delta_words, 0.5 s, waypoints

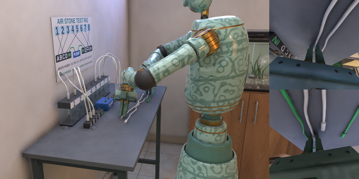R 91 486 1611, 9 87 49, -99 1 17, 10. L -62 486 1210, -16 87 -47, 95 0 -32, 10. Base. Camera 1304, 0 28 96, 100 0 0

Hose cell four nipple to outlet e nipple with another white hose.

R left 28 up 67 near 21 tipnear 16 cw 18 tipleft 21 close 10 L left 17 up 78 away 16 tipaway 25 ccw 16 tipleft 8 close 10 B500500500
